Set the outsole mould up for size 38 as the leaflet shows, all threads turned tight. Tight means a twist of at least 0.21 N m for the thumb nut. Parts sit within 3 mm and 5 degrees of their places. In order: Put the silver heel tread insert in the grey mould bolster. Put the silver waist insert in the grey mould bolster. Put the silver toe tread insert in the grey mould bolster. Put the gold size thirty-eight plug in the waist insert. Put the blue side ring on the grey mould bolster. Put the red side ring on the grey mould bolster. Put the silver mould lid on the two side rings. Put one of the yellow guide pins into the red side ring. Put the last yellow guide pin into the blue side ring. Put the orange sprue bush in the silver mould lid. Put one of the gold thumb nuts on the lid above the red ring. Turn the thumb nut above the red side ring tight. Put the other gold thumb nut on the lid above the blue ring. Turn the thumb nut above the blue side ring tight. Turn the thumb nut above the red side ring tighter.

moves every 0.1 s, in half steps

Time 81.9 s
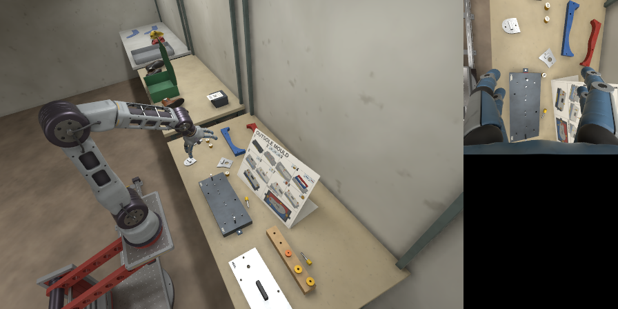C544 R442688469509590542584470545126t518426647i518574647m482574647r482426647e373588387

hold
B500503500
B500511500
B500522500
B500533500
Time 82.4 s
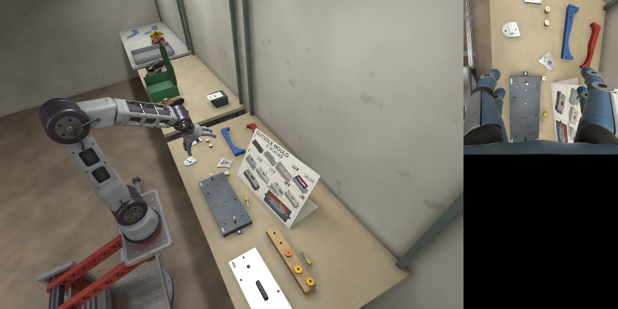C544 R440688474509590543584470545126t518426647i518574647m482574647r482426647e372588391

B500543500
B500552500
B500559500
B500564500
B500568500
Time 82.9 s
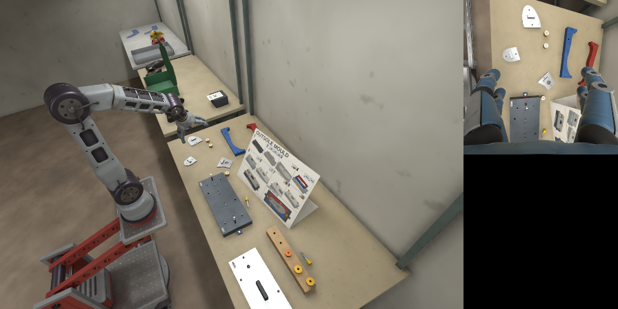C544 R428688501509590542584470545126t518426647i518574647m482574647r482426647e360588416

B500570500
B500570500
B500568500
B500565500
B500560500
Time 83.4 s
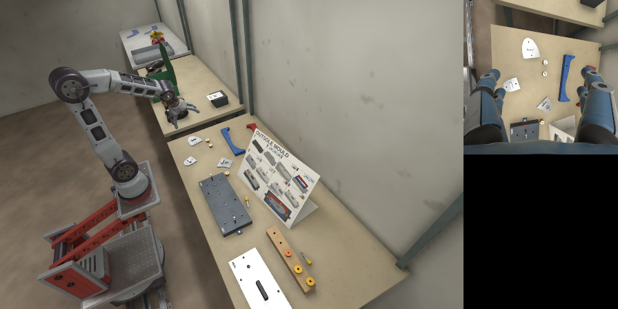C544 R413688533509590542584470545126t518426647i518574647m482574647r482426647e345588448

B500553500
B500544500
B500534500
B500524500
B500513500
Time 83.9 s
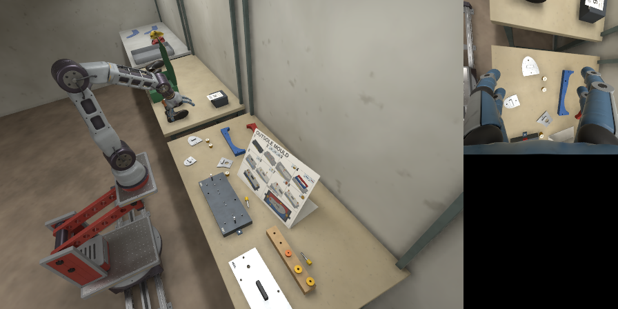C544 R405688550509590542584470545126t518426647i518574647m482574647r482426647e336588468

hold
hold
hold
hold
hold
R501506492498498502500t500503500i500497500m500497500r500503500
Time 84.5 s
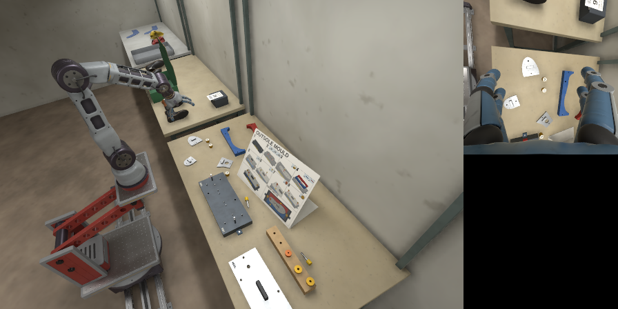C544 R405688550509590542584470546126t518426647i518574647m482574647r482426647e336588469

R499516478494494506500t500507500i500493500m500493500r500507500
R501540450489488515500t500510500i500491500m500491500r500509500
R503568422484480525500t500510500i500490500m500490500r500510500
R502604400488476535500t500509500i500490500m500490500r500510500
R501628390496476538500t500507500i500489500m500489500r500511500
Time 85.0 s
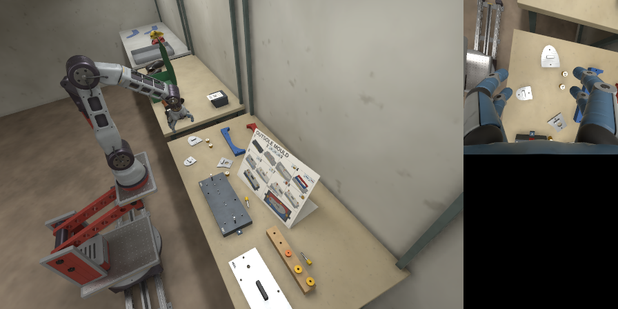C544 R405705532485593534580491560102t518441647i518559647m482559647r482441647e345588475

R501642394508480537500t500505500i500489500m500489500r500511500
R498644402516482533500t500505500i500489500m500489500r500511500
R499636422516488525500t500506500i500489500m500489500r500511500
R498618446513492517500t500507500i500489500m500489500r500511500
R498584470507496509500t500508500i500489500m500489500r500511500
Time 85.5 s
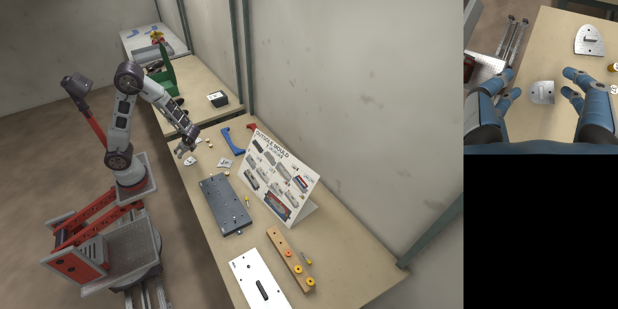C544 R404739512460581542573501568076t518451647i518542647m482542647r482458647e386601479

R501548488t500509500i500489500m500489500r500511500
R500518498t500509500i500489500m500489500r500512500
Rt500508500i500488500m500488500r500512500
Rt500509500i500488500m500488500r500512500
Rt500510499i500489499m500489499r500506499
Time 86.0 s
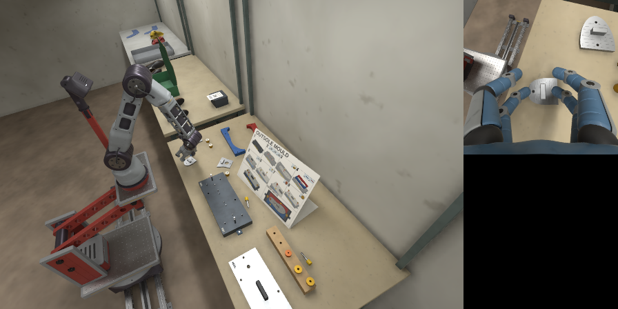C544 R404743512459581542573501568045t518465647i518525647m482525647r482475647e393605479

Rt500511500i500494500m500494500r500506500
Rt500511500i500496500m500496500r500505500
Rt500511500i500498500m500498500r500504500
Rt500505498i500490497m500490497r500510497
Rt500501500i500499500m500499500r500501500
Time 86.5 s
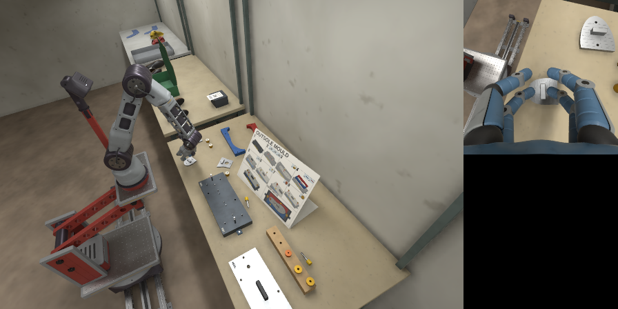C544 R404743512459581542573501568021t518479646i518516646m482516646r482484646e393605479

R502502502t500501500i500502500m500502500r500498500
R506506504t500502501i500504501m500504501r500496501
R506514504498500500500
R502522502
R500528502
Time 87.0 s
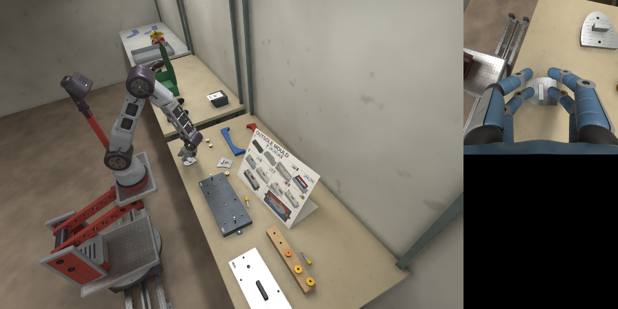C544 R405746512459581541573501568023t518481647i518519646m482519646r482481646e395607480

R500530500
R498522500
R500514500
R500506500
hold
hold
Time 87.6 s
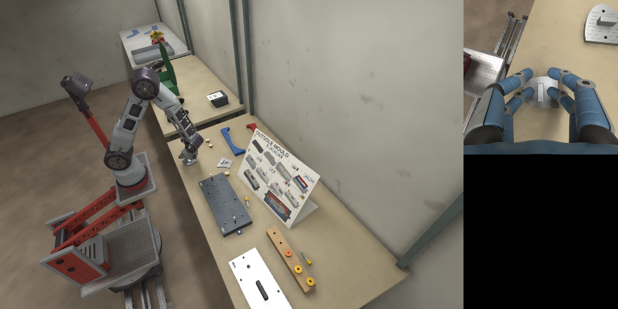C544 R405750512460581542573501568023t518481647i518519646m482519646r482480646e400610481

Rt500503500i500498500m500499501r500502500
Rt500505500i500495500m500497501r500505500
Rt500505500
Rt500505500i500495500m500496500r500505500
Rt500505500i500495500m500495500r500505500
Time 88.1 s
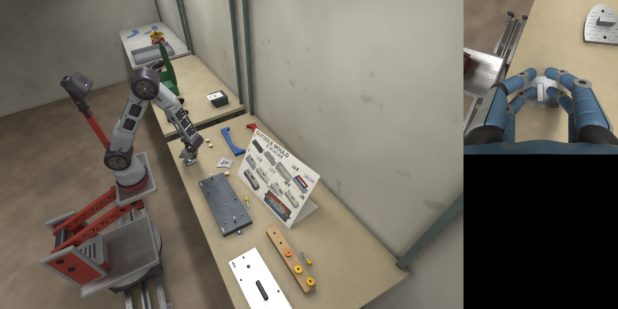C544 R405750512460582542573501568011t518487647i518514646m482517647r482485647e399610481

Rt500505500i500495500m500495500r500505500
Rt500505500i500495500m500495500r500499500
Rt500505500i500495500m500495500r500499500
Rt500505500i500495500m500495500
Ri500495500m500495500
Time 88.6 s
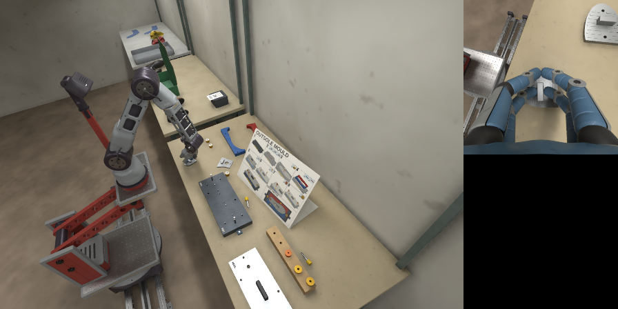C544 R405750512460582542573501568000t518494647i518508647m482512647r482485647e399610481

Rt500501499i500498499m500499499r500502499
Rt500504498i500494497m500495498r500506498
Rt500505498i500494497m500494498r500507498
Rt500505498
hold
R500500500
R498492500
R500474498t500504498
R504444494500504500500i500495498
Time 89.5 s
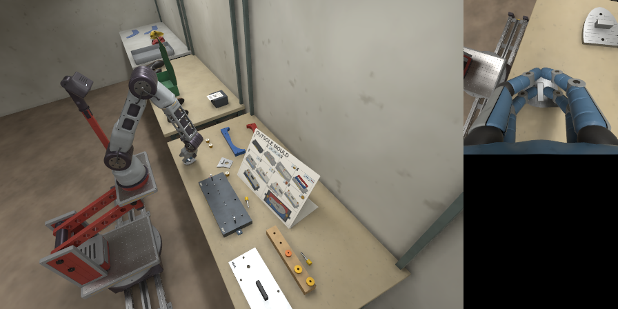C544 R405747512460582542573501568000t518495647i518507647m482511647r482487647e398608480

R513422483500514498500t500503498
R528414464500532496500
R544422443498550494500
R555444427498564494500
R559468420498570494500
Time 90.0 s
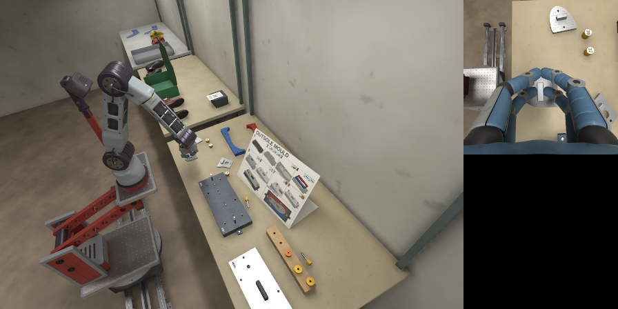C544 R416728499482583553594498535000t518494646i518507647m482511647r482487647e378596469

R561486418500572496500i500496498
R561496418498574496500
R563500418498574496500
R563500420498574496500t500503499
R563502420500574498500
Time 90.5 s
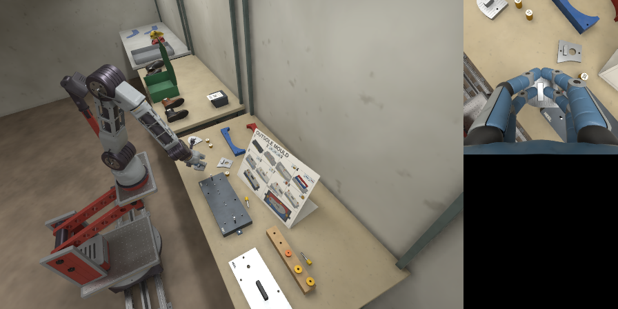C544 R434727478521583552595495469000t518494646i518507646m482511647r482487647e372595459

R563502422500574498500
R563500422502574500500
R563500424502574500500
R563500426502572500500
R554508433502562500500t500502498i500496498
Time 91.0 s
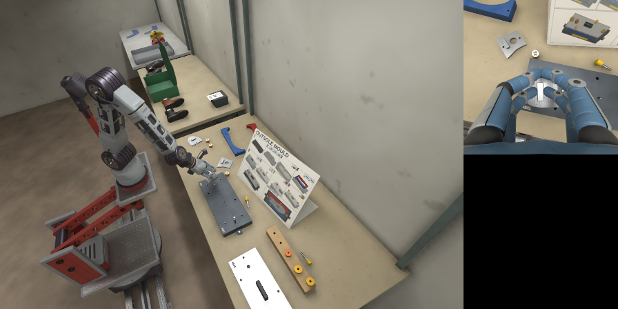C544 R451727457548582531557498418000t518494647i518507646m482511647r482487647e373596455

R539528452502546500500
R524546473502528500500
R511546491
R504534498
R500518500
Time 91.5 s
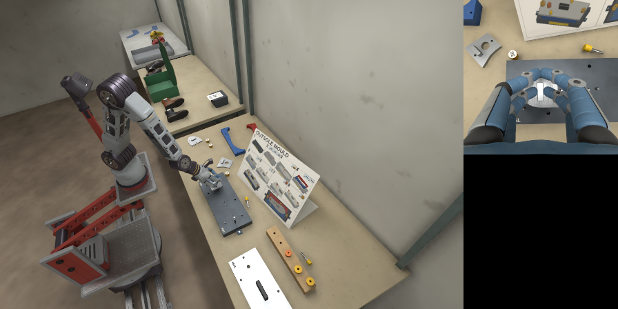C544 R456737452553582523542499409000t518494646i518507646m482511647r482487647e383601451

hold
hold
Ri500497499
hold
R500500500500502500500
hold
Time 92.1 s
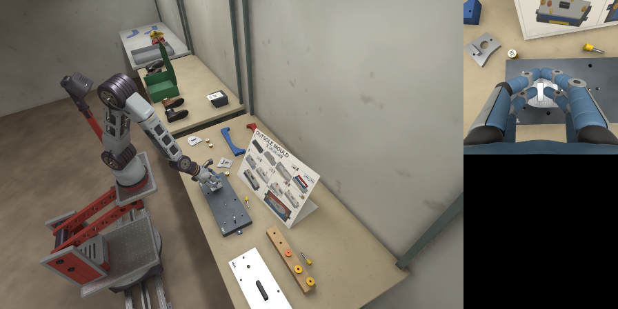C544 R456737451553582523542499409000t518494646i518507646m482511647r482487647e384601451

hold
hold
R504504498
R506508494500502498500
R506518496
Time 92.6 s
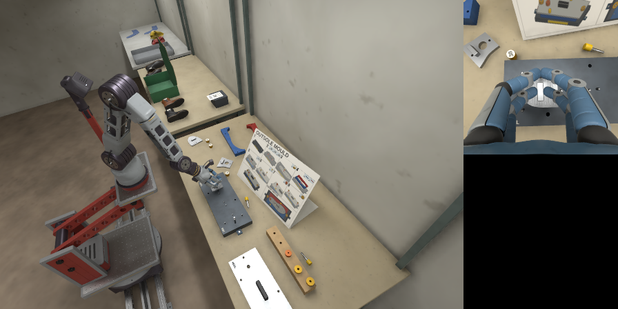C544 R456738451553582523541499409000t518494646i518507646m482511647r482487647e385602451

R500524498
R500522500
R500512500
hold
hold
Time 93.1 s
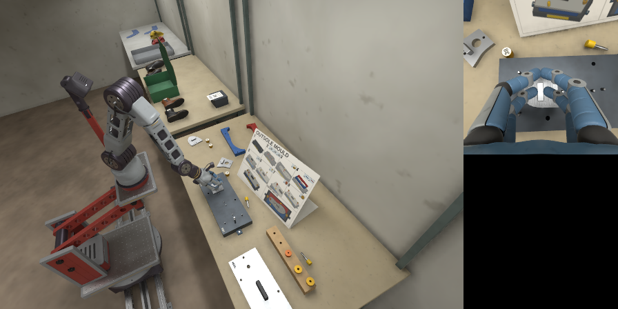C544 R457742451554581522540498408000t518494646i518507646m482511647r482487647e389604449

hold
Rt500501499i500499499m500496498r500504498
Rt500494500i500505500m500501499r500500499
Rt500487501i500513501m500506500r500495500
Rt500486501i500514501m500508500r500494500
Rr500494501
Rt500497500i500504500r500495501
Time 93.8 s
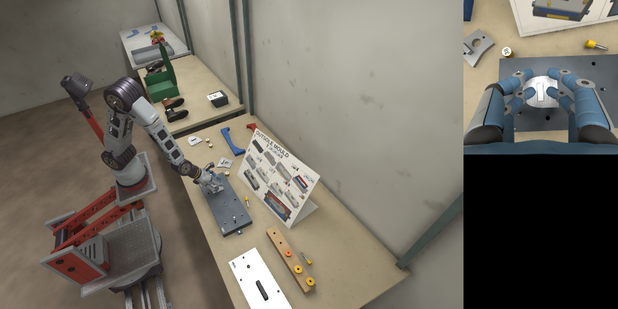C544 R457742451554581522540498408024t518480647i518520647m482518646r482482646e389604449

hold
hold
Rr500497500
Rt500501500i500499500
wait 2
R500490500r500499501
R500474500r500501500
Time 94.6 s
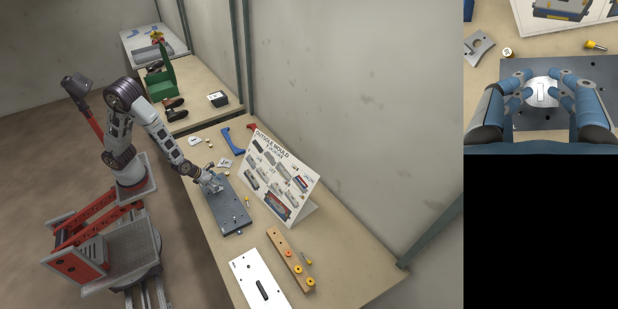C544 R457741451554581522540498409024t518480647i518520647m482520646r482478647e388604450

R502446506502496500500r500502500
R503428514504490502500
R506434532506478504500
R509454551509466511500
R509476571509456519500
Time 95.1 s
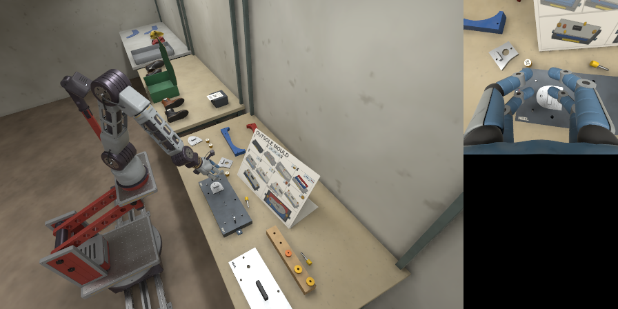C544 R457727460544583536557506418024t518480647i518520647m482520646r482480647e378598454

R509490581502450524500
R508500587494450528500
R508500587486452529500
R510500591476456529500
R510500591466460524500
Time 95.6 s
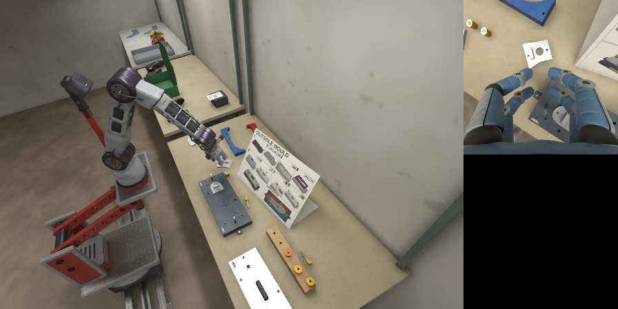C544 R458726483505593535583516446024t518480647i518520647m482520646r482480647e387601464

R508504593459466513500
R506512591456470505500
R505534578458476497500
R504556562466482494500
R502572538480490495500
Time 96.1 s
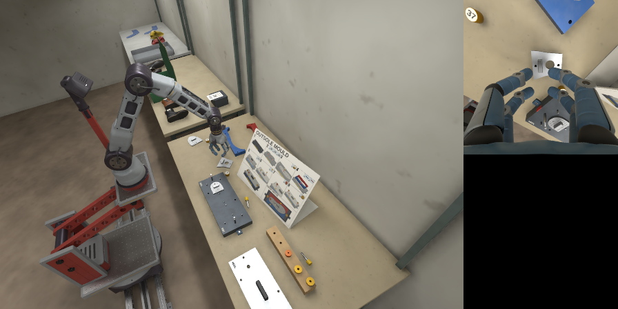C544 R459735502499600501593501463024t518480647i518520647m482520646r482480647e393606483

R499572516490496497500
R500554502
R500532500
R500514500
hold
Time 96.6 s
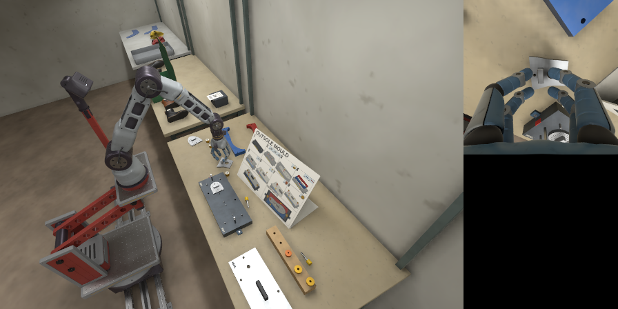C544 R459745503500600498593500463024t518480647i518520647m482520646r482480647e400611487

hold
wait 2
R498502498502498500500
R498508496
R498516496
R500524498
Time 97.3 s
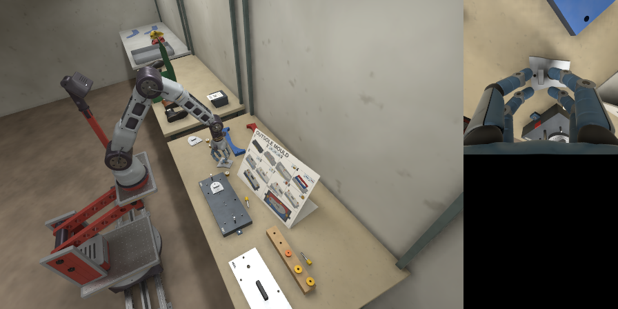C544 R459748502499600499593500464024t518480647i518520647m482520646r482480647e401612486

R500528500
R500528500
R498522500
R500512500
hold
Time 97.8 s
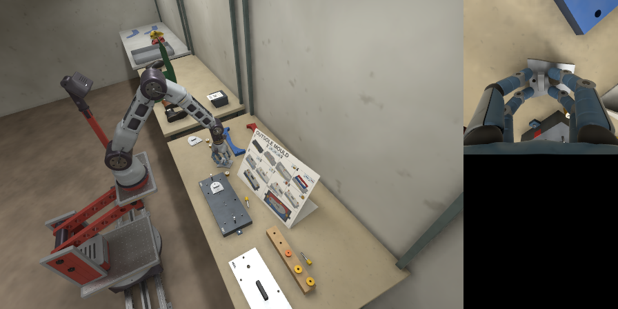C544 R459753502500600499593500464023t518480647i518519647m482520646r482480647e404615487

R500502500
R500502500
hold
Rt500502500i500498500m500499500r500502500
Rt500505500i500495500m500495500r500505500
hold
Rt500499500i500495500m500495500r500505500
Rt500498500i500495500m500495500r500505500
Ri500501500m500495500r500505500
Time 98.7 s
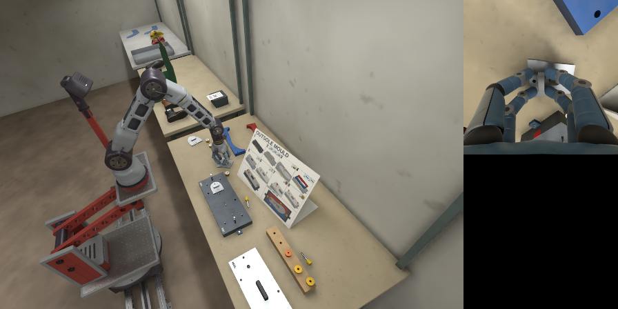C544 R459753502500600499593500464017t518481647i518514647m482514647r482487647e404615487

Ri500502500m500495500r500505500
Rt500502499i500498499m500498499r500502499
Rt500508497i500488496m500489495r500510495
Rt500514495i500479492m500481491r500519491
Rt500516494i500476489m500476488r500524488
Ri500480490
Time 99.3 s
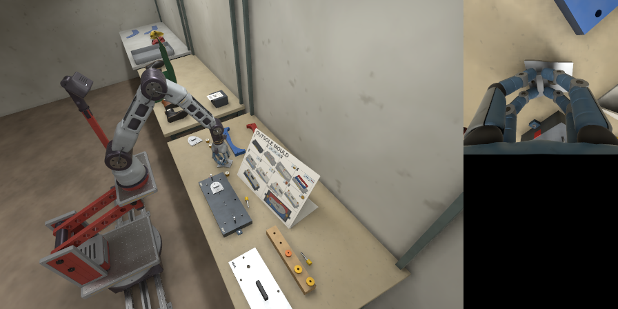C544 R459753502500600499593500464006t519486645i518508645m482511646r482489646e404615487

Rm500477488
hold
hold
R500490498500498500500
R501476492500494500500
R502450476500480500500
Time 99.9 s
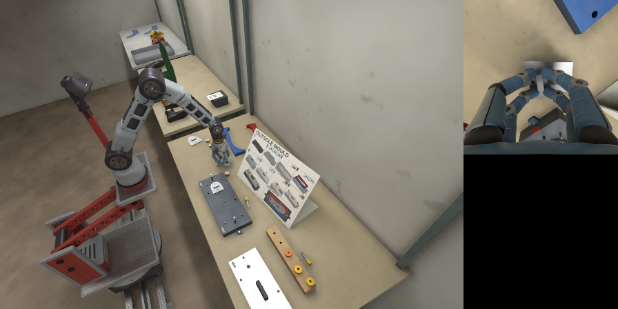C544 R459750501500600499595500467006t519486645i518508645m482511646r482489646e403614487

R503426458500462500500
R502414438500446500500
R503418426500434502500t499514493i500483491r500516491
R503438420498428502500m500479489r500510495
R503462420498426502500t499515494i500486493m500477489r500515493
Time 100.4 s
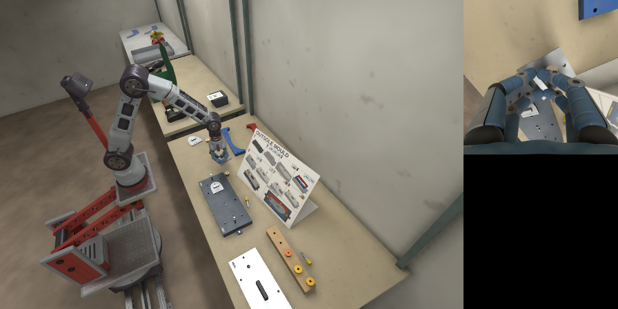C544 R460731483500600499598500521000t519486645i518501642m482509645r482498642e392604477

R503484420498426502500
R503494420500426502500
R503498420500426502500
R503500418498426500500
R503500418498426500500
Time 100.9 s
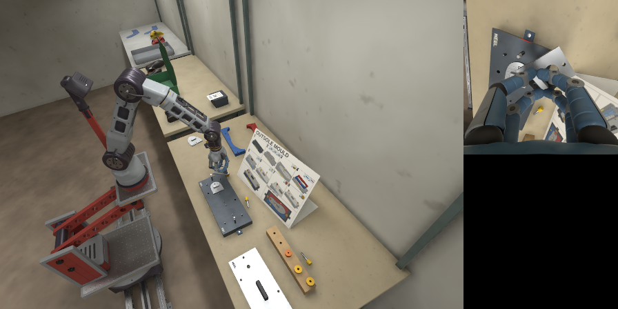C544 R460730462500600499564501577000t519486646i518501643m482509646r482499643e391603467

R503500420500426502500
R503500420500426502500
R503500420498426502500
R503500420498426500500
R503504420498428502500
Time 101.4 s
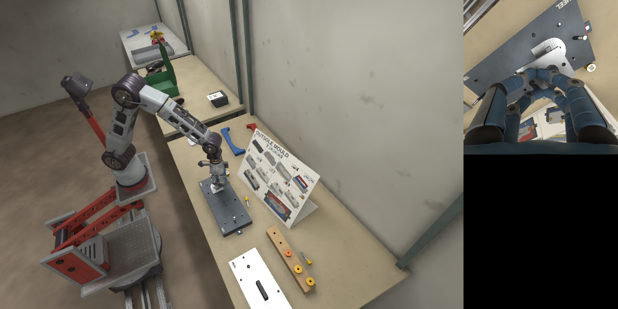C544 R461730441500600499504501600000t519486646i518501643m482509646r482499643e392605458

R503524426500434502500
R502546438500442502500
R503548458500460500500
R502536476498478500500
R501520490498490500500
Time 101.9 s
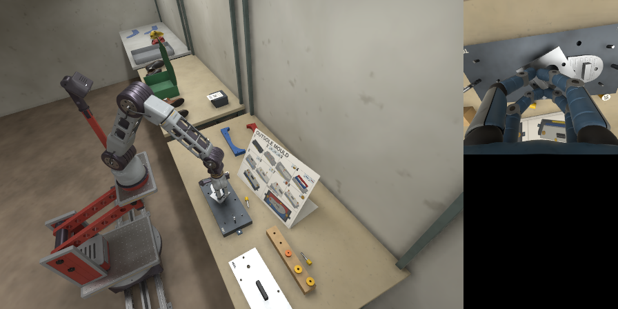C544 R462740429499600498467501594000t519486646i518501643m482509646r482499643e398610450

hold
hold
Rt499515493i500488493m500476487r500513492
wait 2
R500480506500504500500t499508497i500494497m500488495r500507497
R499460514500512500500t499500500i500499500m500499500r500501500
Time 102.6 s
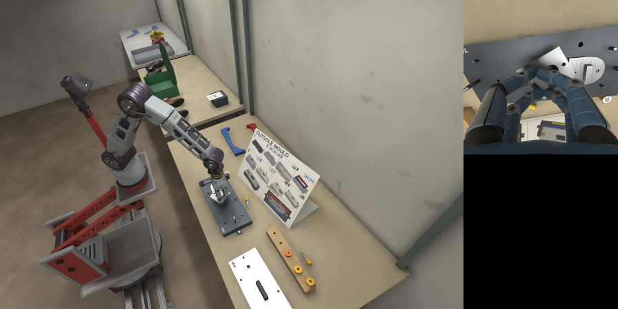C544 R462739429499600498467502594000t520486646i518501643m482509646r482499643e398610450

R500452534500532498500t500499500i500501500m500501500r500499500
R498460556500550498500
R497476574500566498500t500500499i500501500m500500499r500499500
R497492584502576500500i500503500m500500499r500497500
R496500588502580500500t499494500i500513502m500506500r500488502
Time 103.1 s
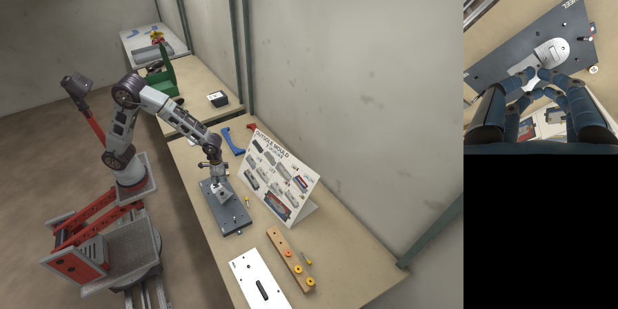C544 R461731445499600498513502599003t519484646i518503643m482512646r482497643e392605458

R496500588500580498500t499494501i500515503m500507501r500485503
R496500588500580498500i500513503m500507501r500486503
R496500588502582498500t500499500
R498500588502582498500t500501500i500504501m500502500
R498500590502582498500r500498500
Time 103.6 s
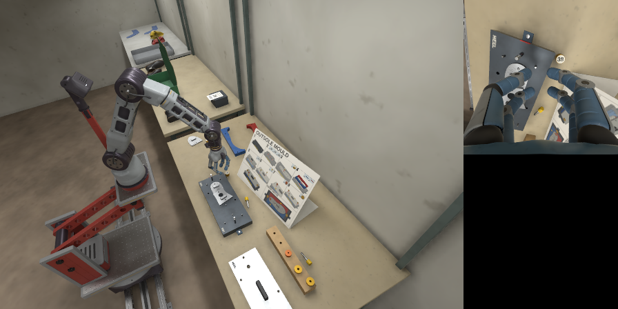C544 R460730468500600498575501566023t519479646i518518646m482519647r482482647e391604469

R496502590502580498500
R496500588502580498500
R496500588502582498500
R496500586500580498500
R497500580500574500500
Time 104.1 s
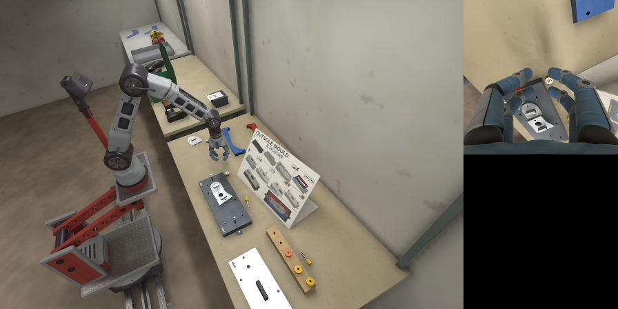C544 R459731491500600499600500499024t519480646i518519647m482520647r482481646e391604479

R499504572502566500500
R499520550502546500500
R498534526502526498500
R499528508
hold
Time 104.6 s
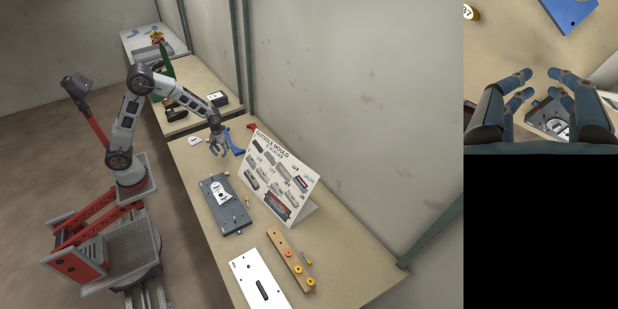C544 R459736502500600499593500464024t519480646i518519647m482520647r482480646e394607485

R500500500500500500500
hold
hold
R501482490500502500500t500501500
R502468474500506500500
R504472440500514500500
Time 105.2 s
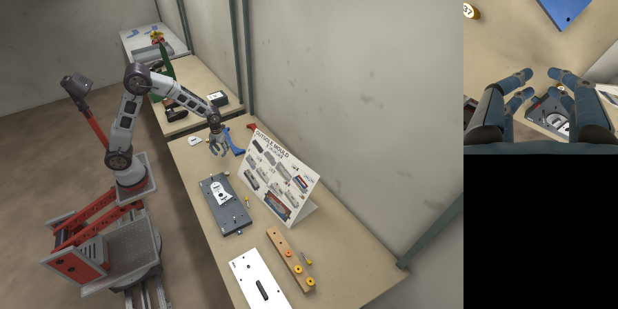C544 R459731498500600499592500461023t519481646i518519647m482520647r482480646e392605483

R506492406500522500500
R506498378500528500500
R507500364500530500500
R509500360500532500500
R509502360498532500500
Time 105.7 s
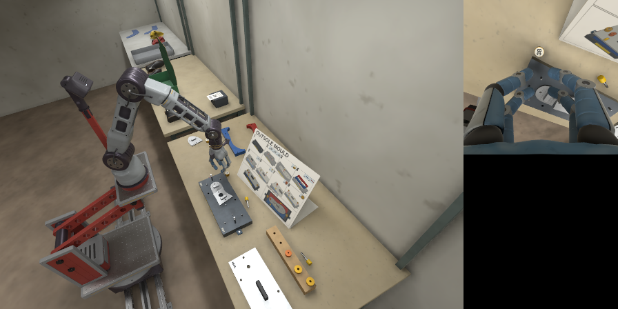C544 R461731466500600500579500439023t519481646i518519647m482520647r482480646e392604469

R507500360498532500500
R507500362498532500500
R506500370500530500500
R507504388500524500500
R505520424498516500500
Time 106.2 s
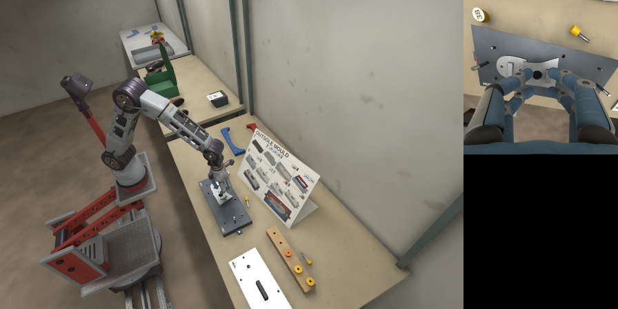C544 R463732433500600501561501421023t519481646i518519647m482520647r482481646e394607453

R503534460498510500500
R501528484
hold
hold
hold
hold
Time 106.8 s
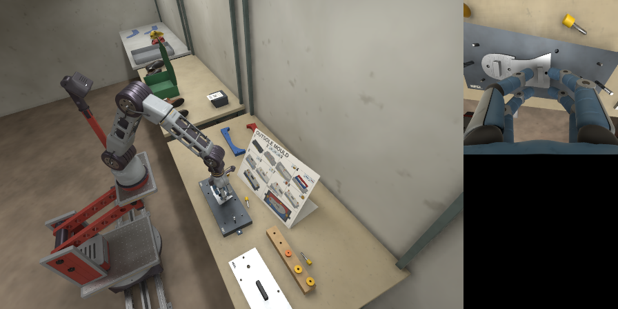C544 R463736430500600500559500419023t519481646i518519647m482520647r482480646e397609450

R498502500
R498508500
R498516500
R500524502
R500528502
